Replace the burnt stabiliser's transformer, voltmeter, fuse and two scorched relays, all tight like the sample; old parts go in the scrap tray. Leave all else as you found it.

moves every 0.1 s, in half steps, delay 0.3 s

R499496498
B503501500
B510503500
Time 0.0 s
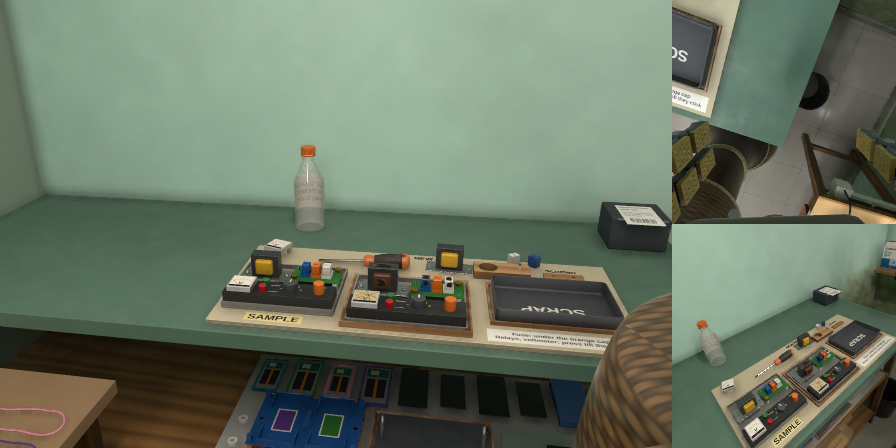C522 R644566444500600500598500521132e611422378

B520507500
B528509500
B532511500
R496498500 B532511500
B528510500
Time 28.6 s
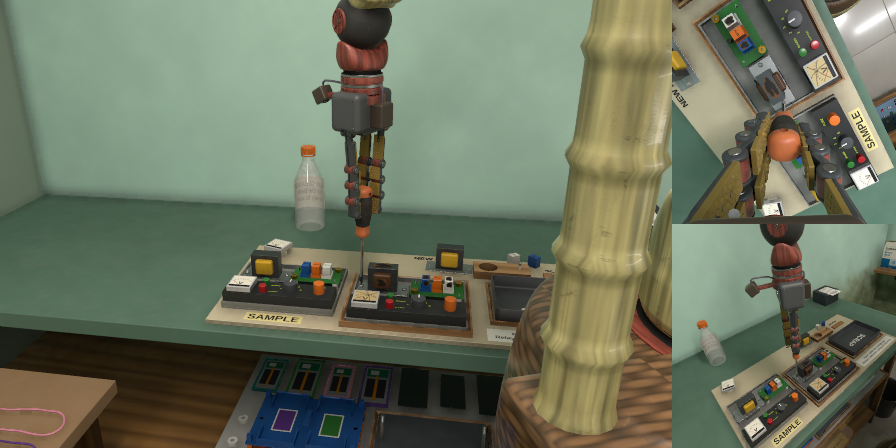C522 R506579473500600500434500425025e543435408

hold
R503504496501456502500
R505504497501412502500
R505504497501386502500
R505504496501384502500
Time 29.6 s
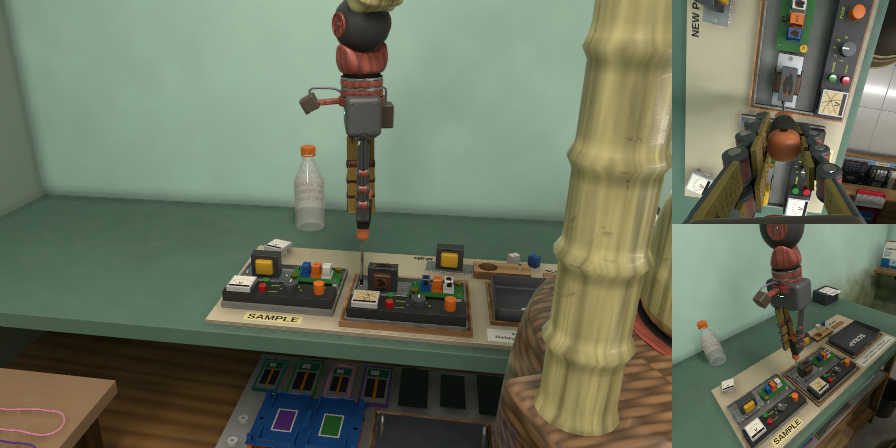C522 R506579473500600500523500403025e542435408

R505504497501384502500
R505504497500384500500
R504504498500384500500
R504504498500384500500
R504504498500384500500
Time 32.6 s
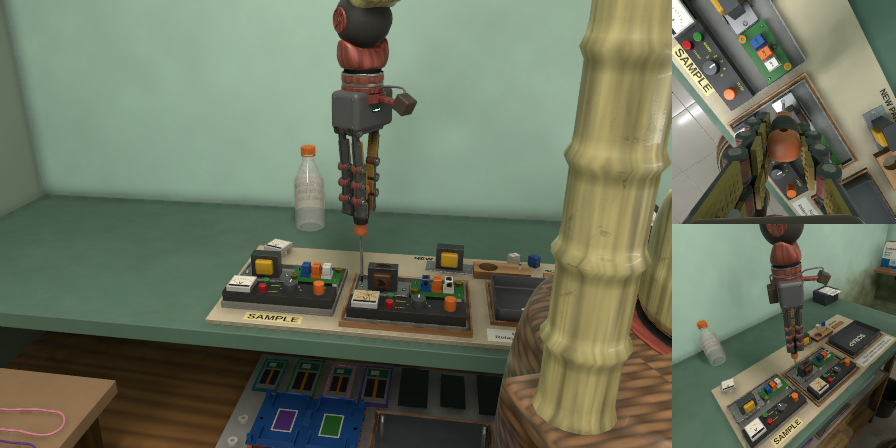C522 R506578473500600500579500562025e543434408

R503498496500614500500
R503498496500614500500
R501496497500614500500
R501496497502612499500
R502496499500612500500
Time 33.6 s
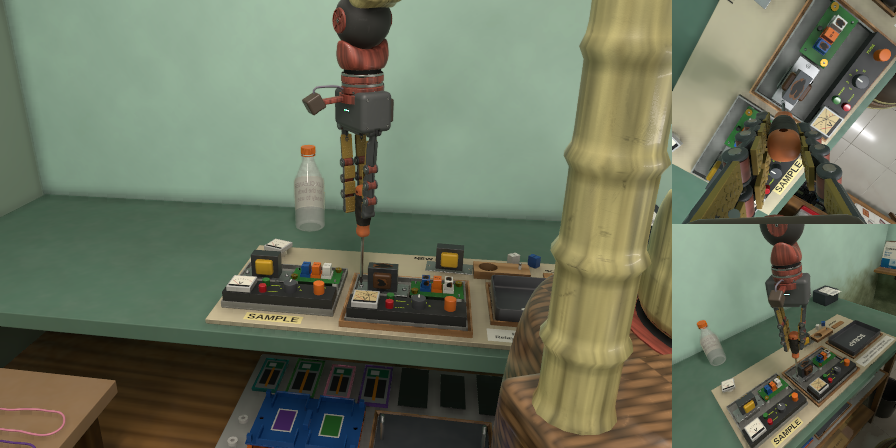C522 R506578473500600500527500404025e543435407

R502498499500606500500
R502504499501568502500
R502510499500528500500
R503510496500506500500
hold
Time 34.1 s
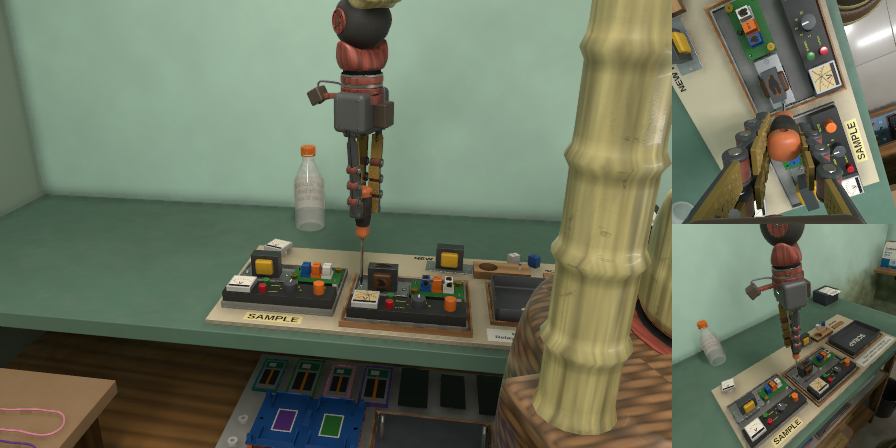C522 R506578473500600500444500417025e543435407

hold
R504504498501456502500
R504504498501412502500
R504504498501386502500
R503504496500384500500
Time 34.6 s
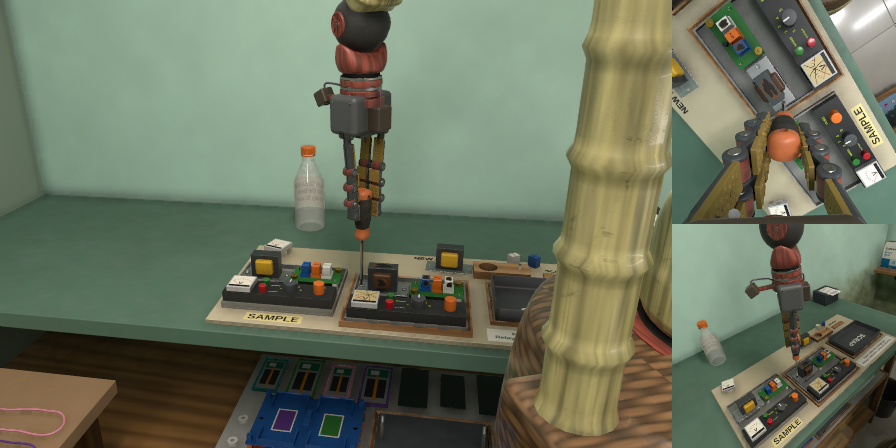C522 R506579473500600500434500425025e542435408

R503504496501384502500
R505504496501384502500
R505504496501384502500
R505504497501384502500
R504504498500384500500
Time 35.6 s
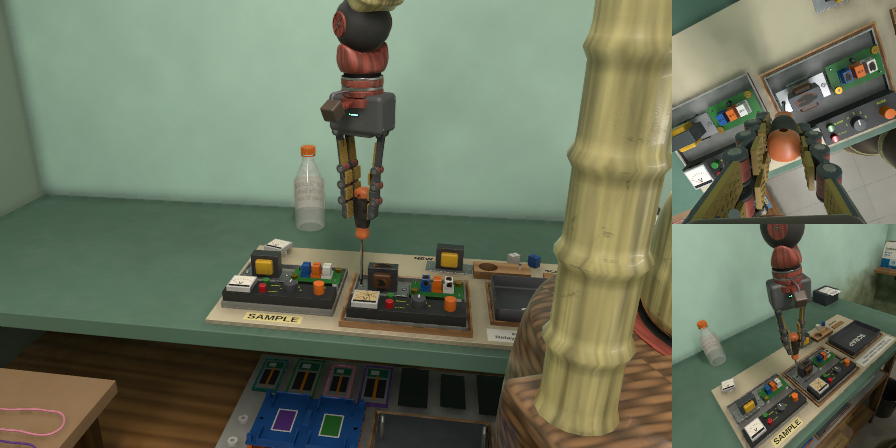C522 R506579473500600500594500465025e543435408

R504504498500384500500
R504504498500386500500
R503504496502386499500
R503504496502384499500
R503504496502384499500
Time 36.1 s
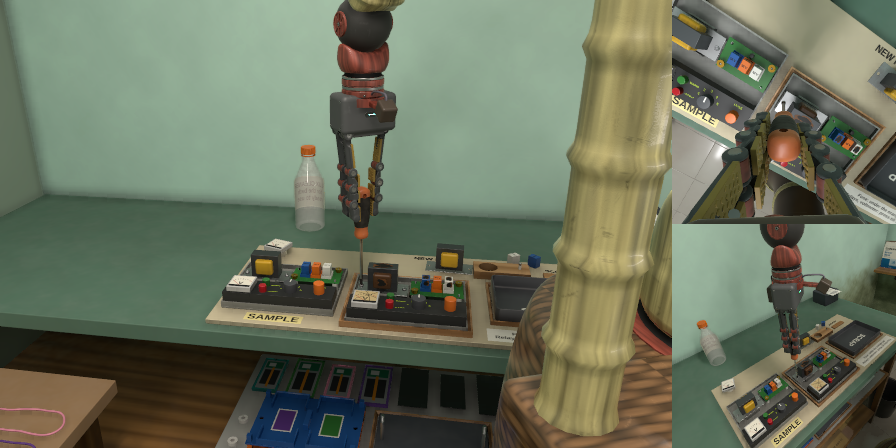C522 R506579473500600500581500559025e543435409

R504504498500384500500
R504504498500384500500
R504504498502384499500
R503504496502384499500
R503502496502392499500
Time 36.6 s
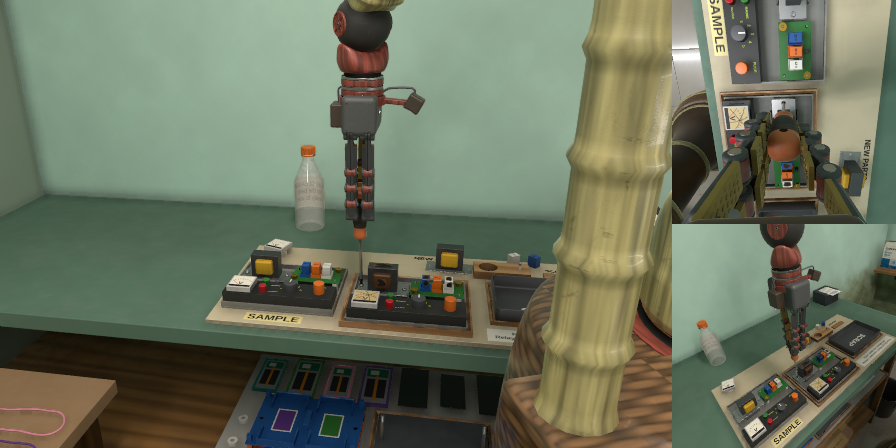C522 R506579473499600500497500600025e543436409

R504494498502428499500
R504486498502474499500
R505486497502536499500
R505488497502582499500
R505494496500608500500
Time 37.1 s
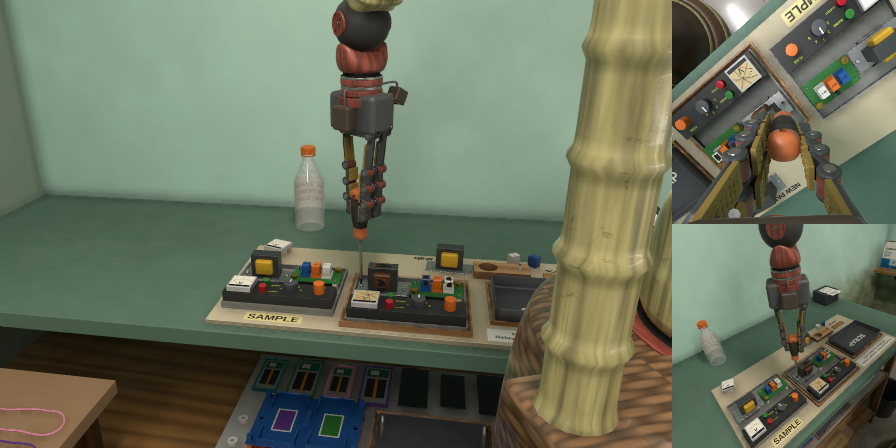C522 R506579473500600500426500568025e543435408

R502496499501612502500
R502498499500614500500
R504498498500614500500
R504496498500614500500
R505496496501612502500
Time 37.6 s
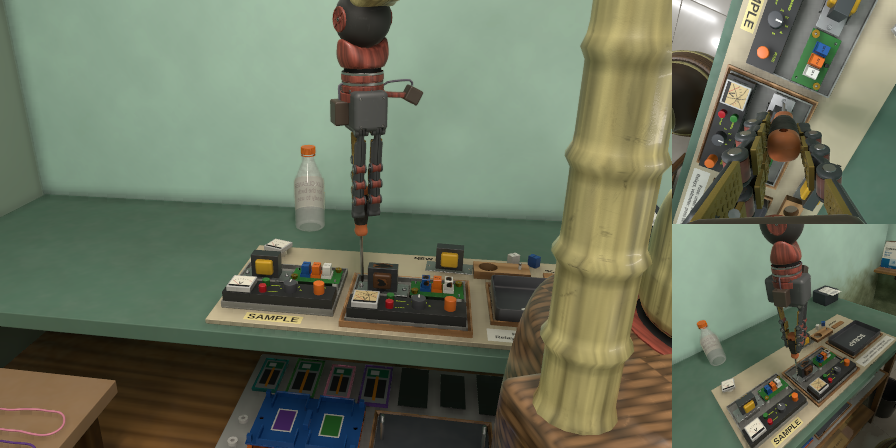C522 R506578473500600501492499600025e543434408

R505496496500612500500
R503496496500614500500
R502498499500614500500
R502498499500614500500
R503498496500614500500
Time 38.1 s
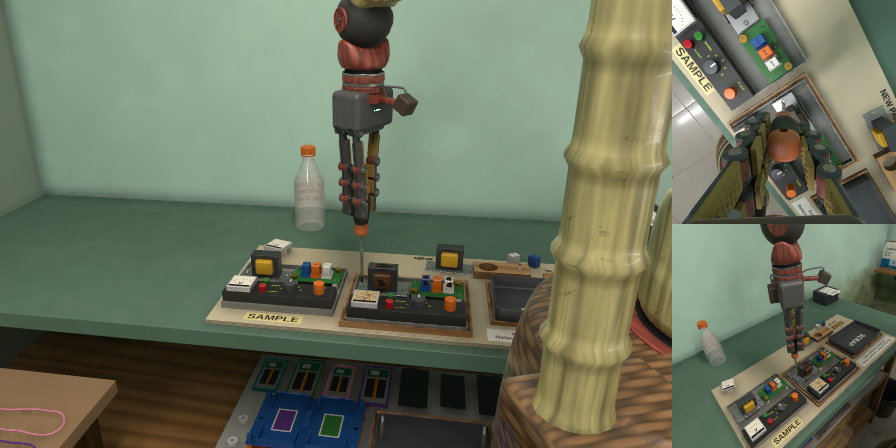C522 R506578473500600500572500570025e543434407

R503496496503614501500
R503496496503612501500
R503496496500612500500
R501496497500614500500
R502498499500614500500
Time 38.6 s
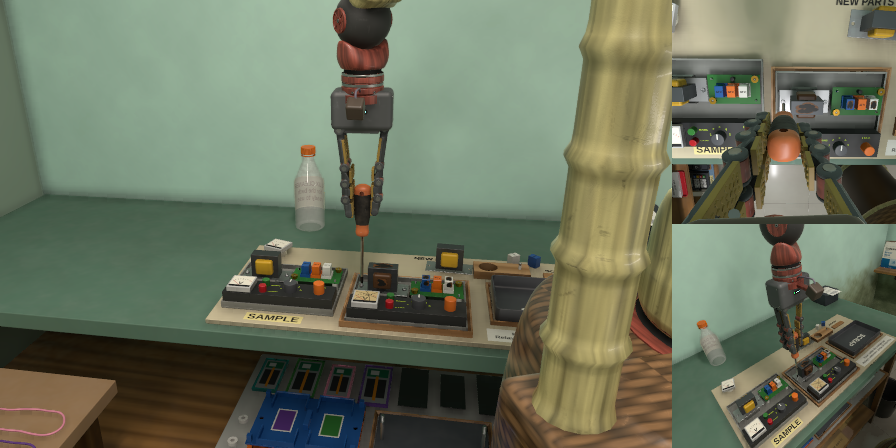C522 R506578473500600501595500469025e543434407

R502496499501614502500
R501496497501614502500
R501496497500614500500
R501498497500612500500
R502498499502612499500
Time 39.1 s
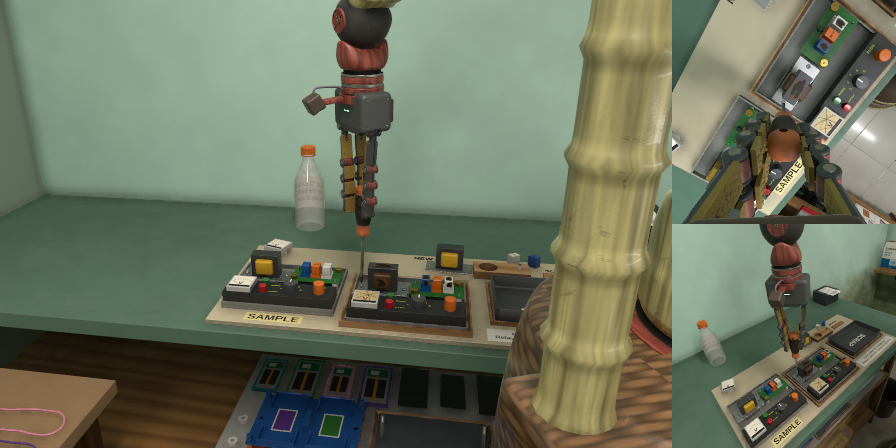C522 R506578473500600500527500404025e543434407

R502498499502606499500
R504504498500570500500
R504510498501530502500
R504510498
hold
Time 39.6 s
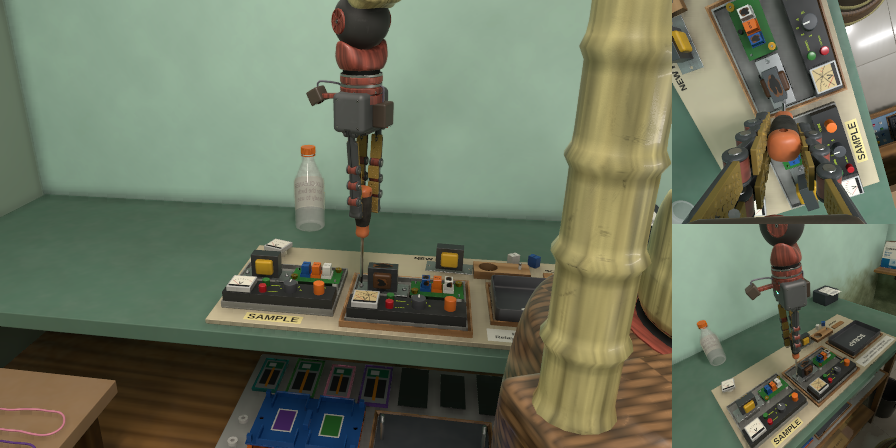C522 R506578473500600500444501417025e543435407

hold
R502504499500456500500
R502504499500412500500
R503504496500386500500
R505504496503384501500
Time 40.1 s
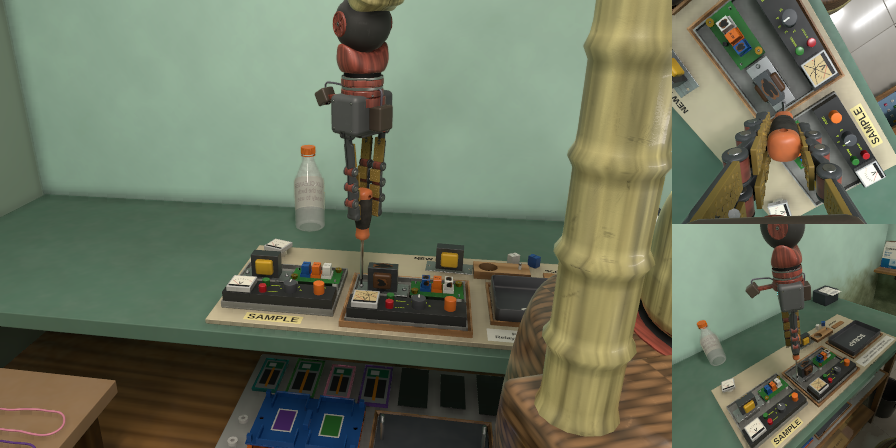C522 R506579473500600500434500425025e543436408

R505504496501384502500
R505504496501384502500
R505504497500384500500
R505504497500384500500
R504504498500384500500
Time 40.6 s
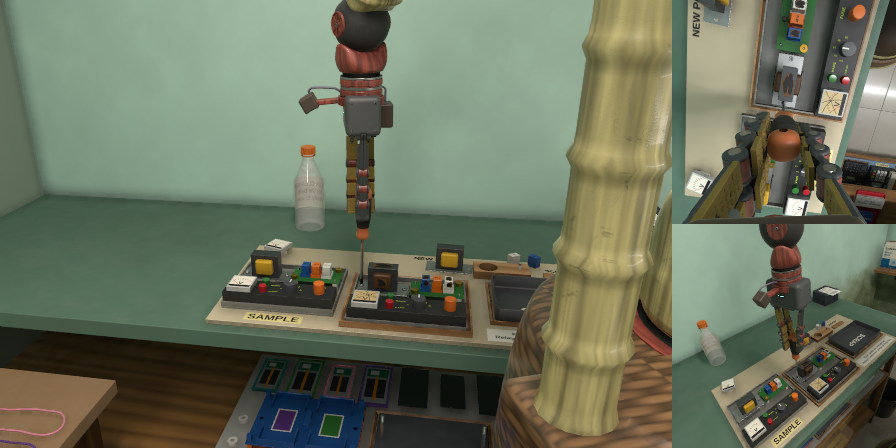C522 R506579473500600500513500401025e543435408

R504504498500384500500
R504504498500384500500
R505504497500384500500
R505504497500386500500
R505504496500386500500
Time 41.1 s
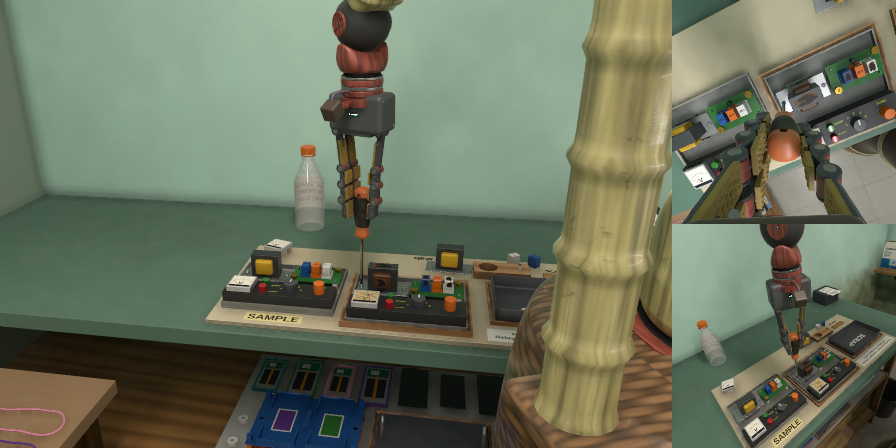C522 R506579473500600500590500456025e543435408

R503504496500384500500
R503504496500384500500
R504504498500384500500
R504504498500384500500
R504504498500384500500
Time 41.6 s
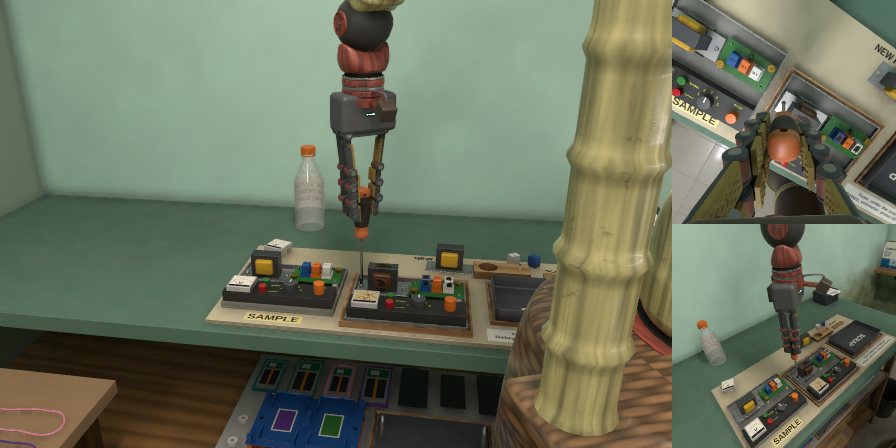C522 R506579473500600500581500558025e543435408

R503504496502384499500
R503504496502384499500
R503504496502384499500
R504504498500384500500
R504504498500392500500
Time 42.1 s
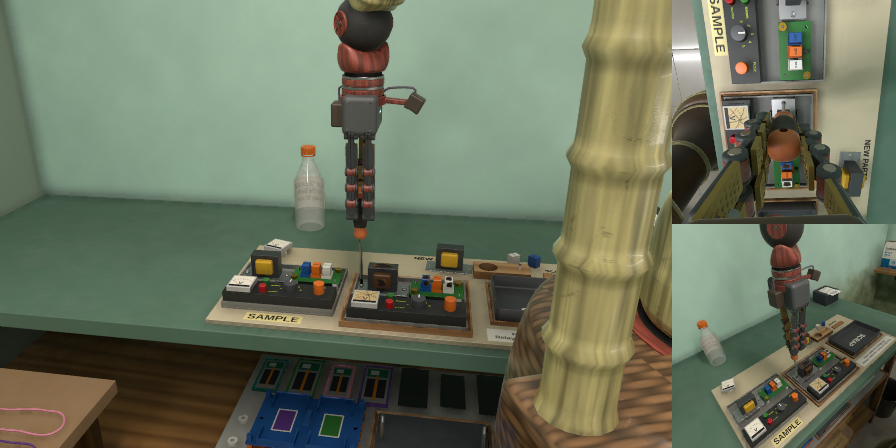C522 R506579473499600500497500600025e543435408

R504504498502428499500
R503504496502468499500
hold
hold
R505494497
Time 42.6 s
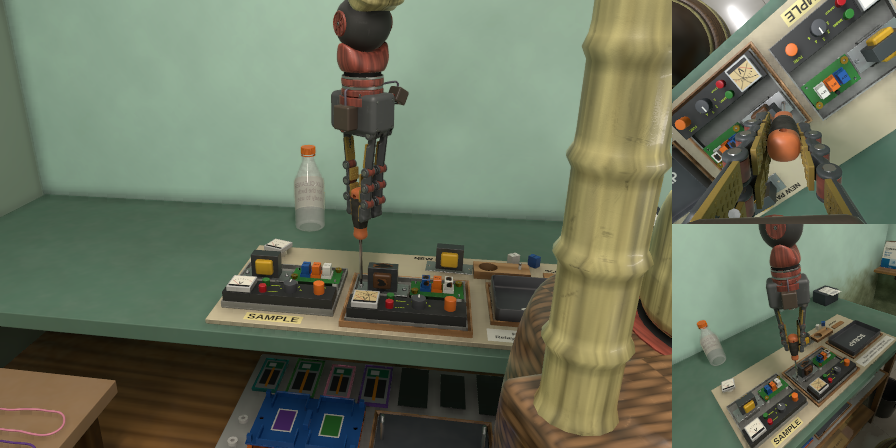C522 R506579473499600500428500569025e543436409

R505486497502506499500
R504484498502542499500
R504488498502582499500
R503494496502608499500
R503496496500614500500
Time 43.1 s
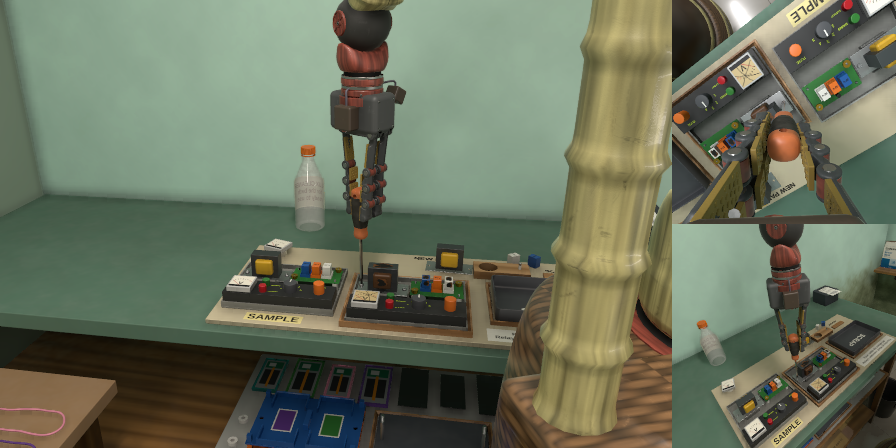C522 R506578473500600500428500569025e543434408

R504496498501614502500
R504498498501612502500
R504498498500612500500
R504498498500614500500
R504496498500614500500
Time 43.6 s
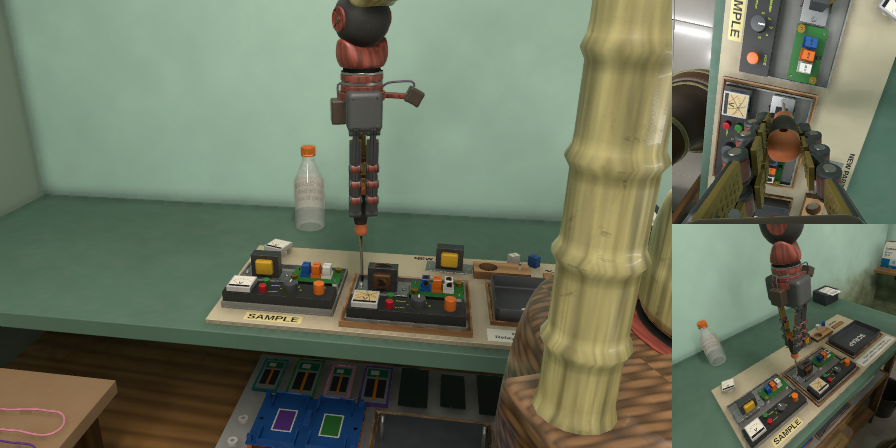C522 R506577473500600501512499599025e543434407

R503496496501614502500
R503496496501614502500
R503496496500614500500
R503496496500612500500
R501498497500612500500
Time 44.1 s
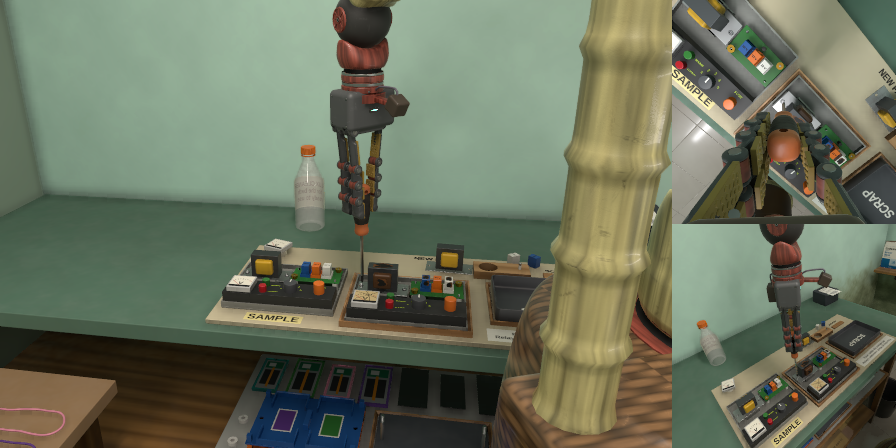C522 R506577473500600501589500545025e543434407

R503498496501614502500
R503498496501614502500
R504496498500614500500
R502496499500614500500
R500496500500614500500
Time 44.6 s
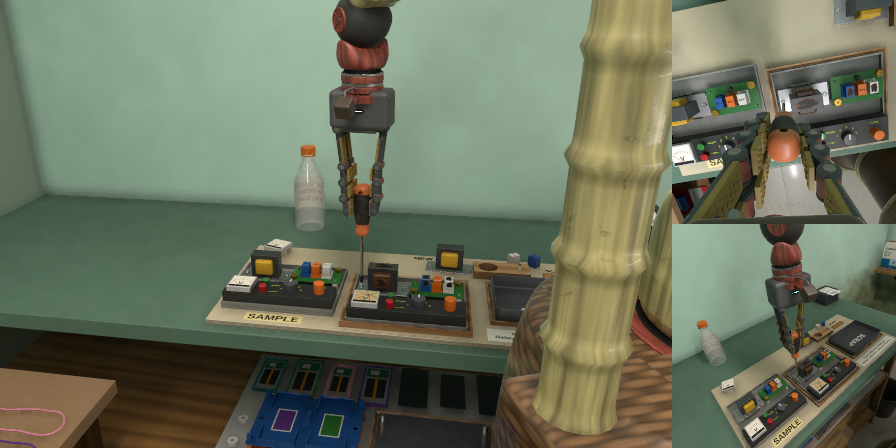C522 R506578473500600500587500451025e543434407

R501496497502612499500
R501496497502612499500
R501496497501614502500
R502498499501614502500
R504498498500606500500
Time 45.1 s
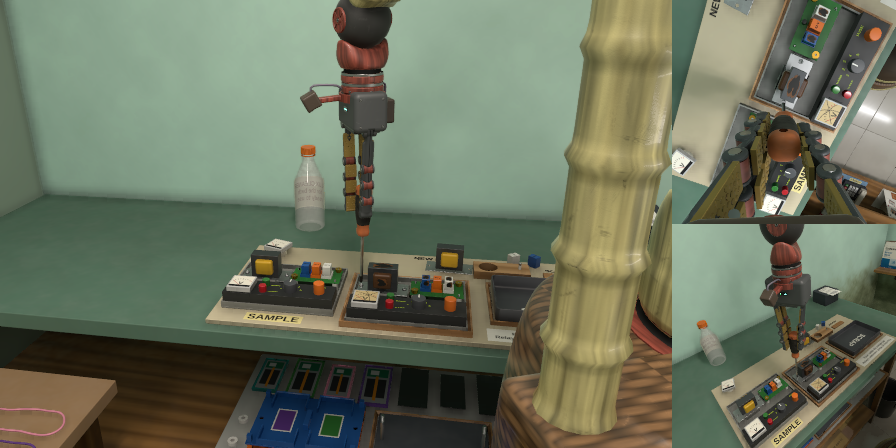C522 R506578473500600500517500402025e543434407

R504506498500570500500
R502512499
hold
R503504496
R503504496
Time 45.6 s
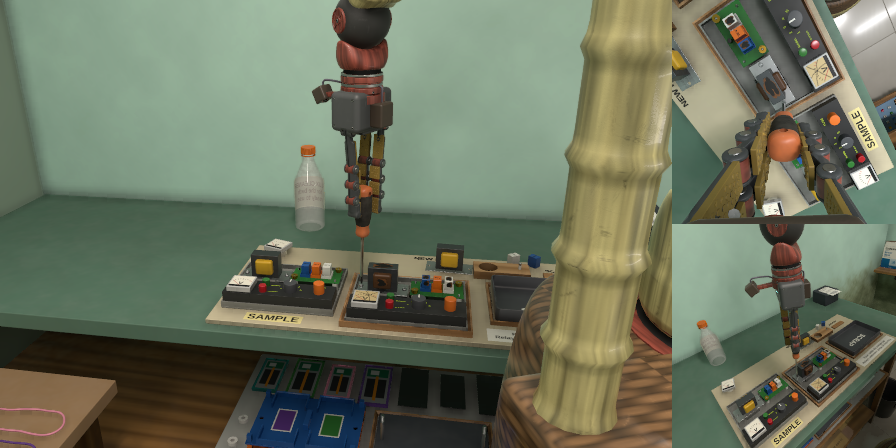C522 R506579473500600500434500425025e543435408

hold
R504504498500500500500
hold
hold
R503504496503456501500
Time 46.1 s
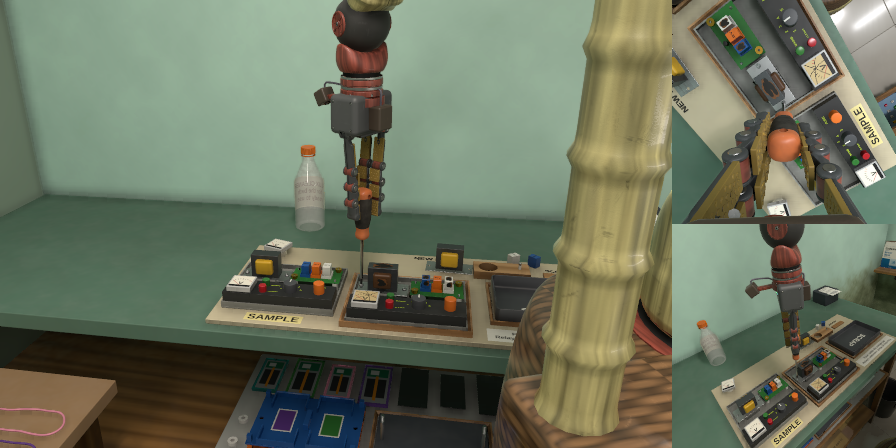C522 R506579473500600500434500425025e543436408

R503504496503412501500
R505504496500388500500
R505504497500386500500
R505504497500384500500
R505504496500384500500
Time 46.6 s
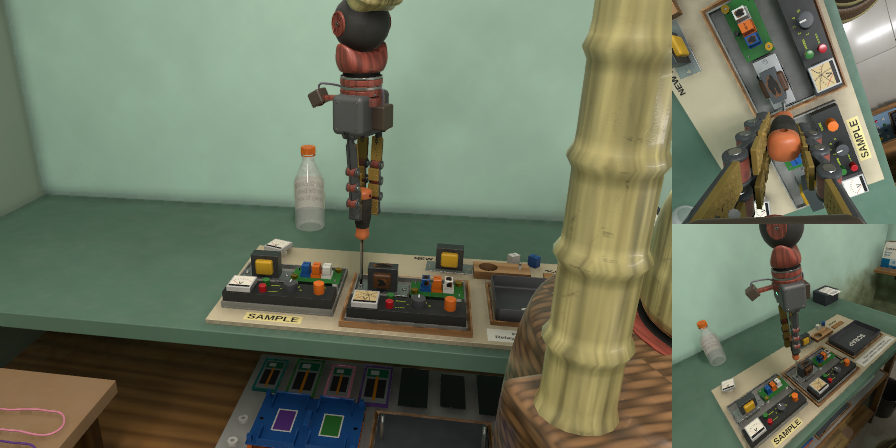C522 R506579473500600500465500406025e542436408

R505504496500384500500
R505504496500384500500
R505504497500384500500
R505504497500384500500
R505504497500384500500
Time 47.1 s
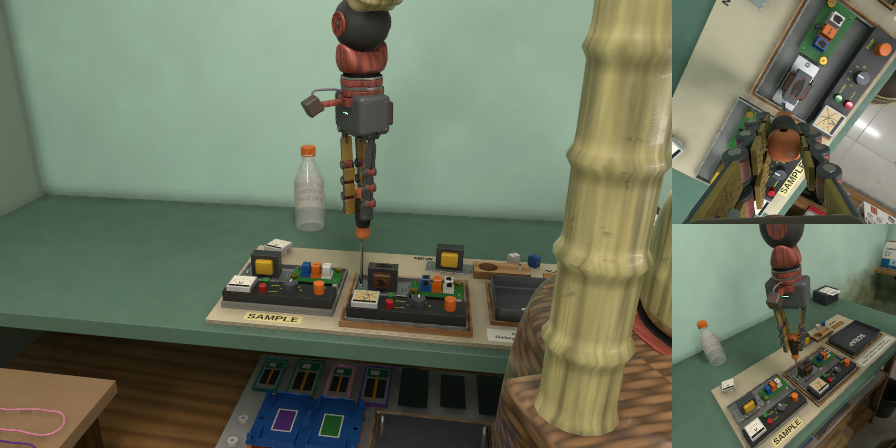C522 R506579473500600500558500419025e543435408

R504504498500384500500
R504504498500384500500
R504504498500384500500
R504504498500384500500
R504504498500384500500
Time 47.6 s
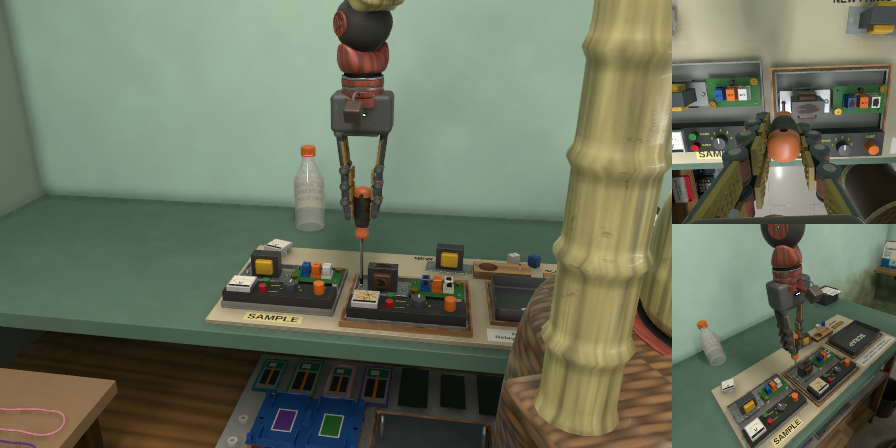C522 R506579473500600501600500494025e543435408

R503504496500384500500
R503504496500386500500
R503504496502386499500
R503504496500384500500
R504504498500384500500
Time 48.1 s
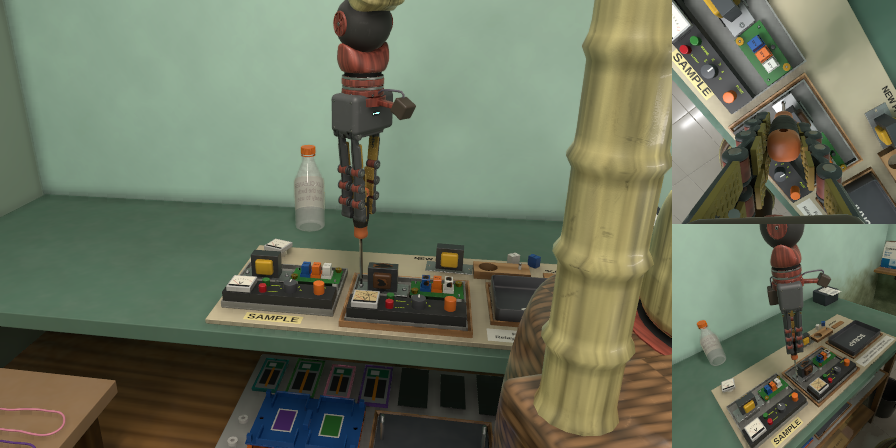C522 R506579473500600500553500585025e543435408

R504504498500384500500
R503504496502384499500
R503504496502392499500
R503504496502428499500
R504504498500468500500
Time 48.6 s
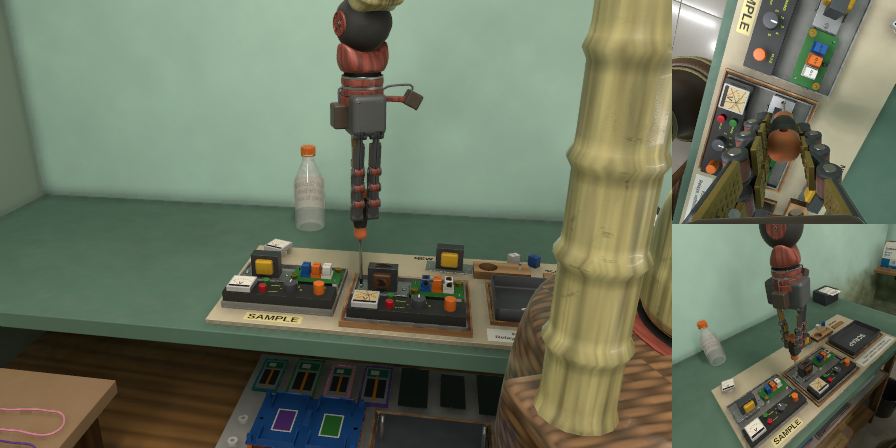C522 R506579473500600500468500595025e543436409

hold
hold
hold
R505490496
R505472496502500499500
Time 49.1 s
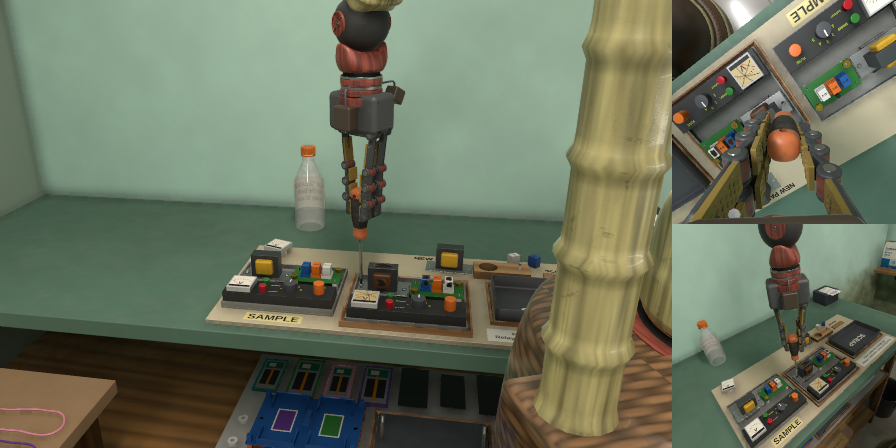C522 R506579473500600500426500567025e543436409

R505444497502512499500
R507426497502530499500
R511436495501562502500
R515460495500590500500
R516480497498608501500
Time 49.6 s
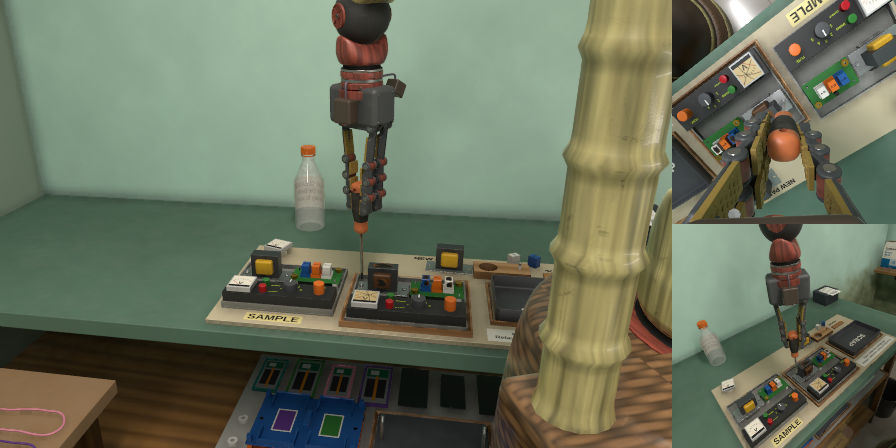C522 R506573473500600501429500571025e545431404

R515488499500612500500
R516492497500612500500
R517490494500612500500
R517488494500612500500
R517490494500612500500
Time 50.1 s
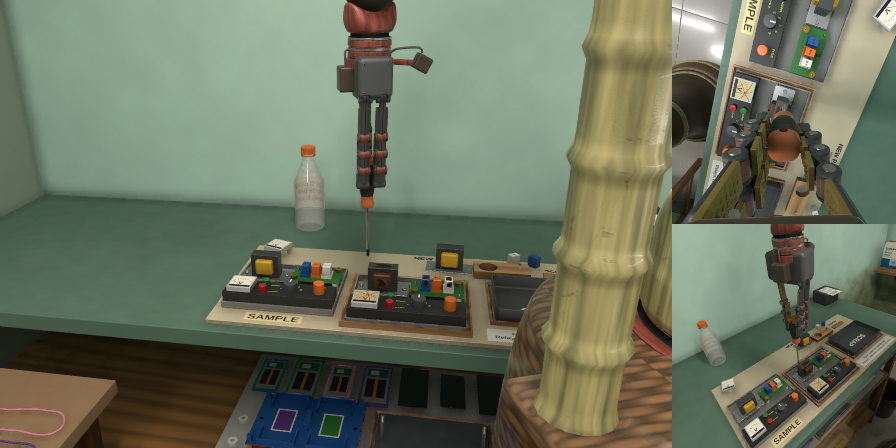C522 R509565473500600501503499600025e548428401

R517492494500612500500
R518492496500612500500
R518490496500612500500
R517490494500612500500
R515490495502612499500
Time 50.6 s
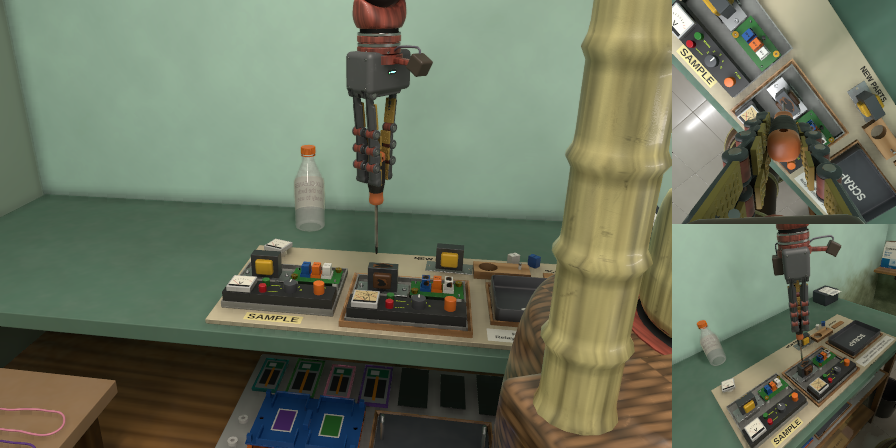C522 R513564472500600500584500554025e550426400

R515490495502612499500
R515492495501612502500
R518492496501612502500
R518492496500612500500
R518490496500612500500
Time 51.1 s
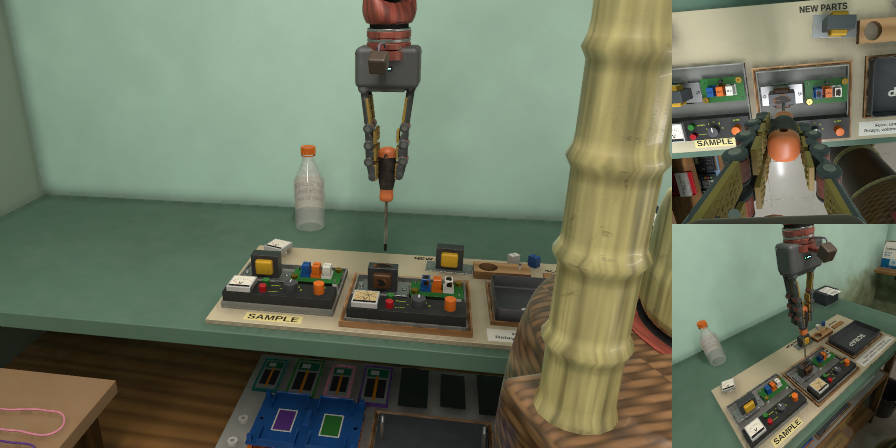C522 R516562471500600500592500461025e552425398

R515490495500612500500
R515490495502612499500
R517492494502612499500
R517496494500612500500
R517508494500610500500
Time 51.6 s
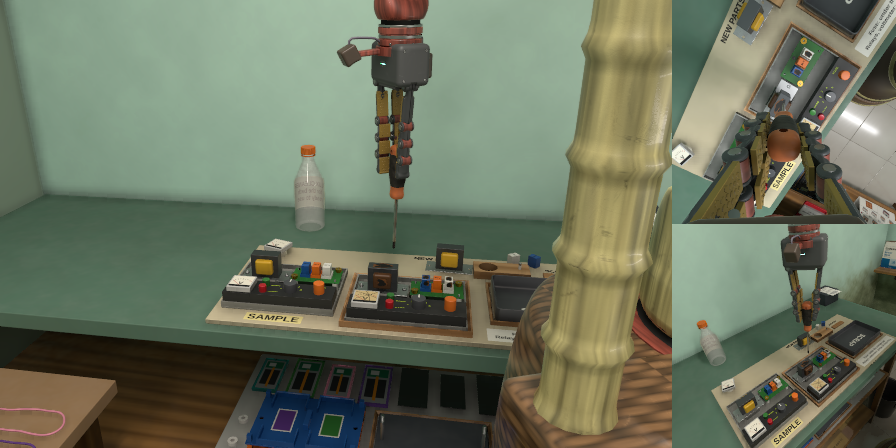C522 R520561470500600500529500404025e554424397

R516522497500602500500
R512536497500572500500e492514526
R507538497501538502500e490516529
R504526498503514501500
R504512498502506499500
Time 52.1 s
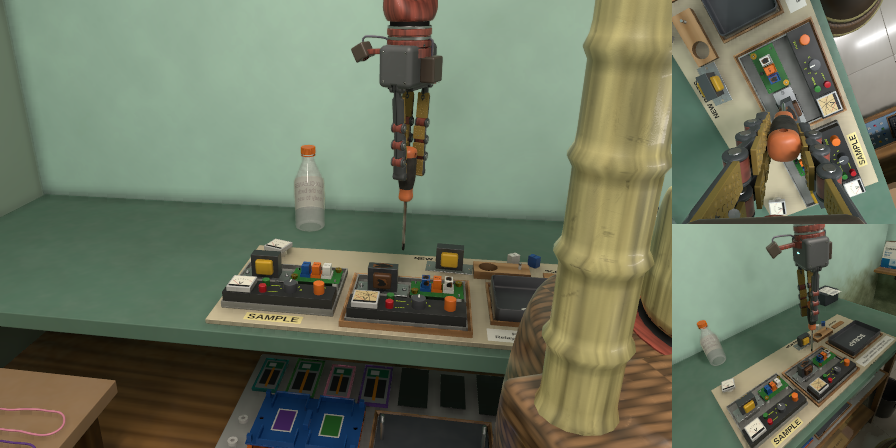C522 R523563470500600500434500425025e555424399

hold
hold
hold
hold
R504518498
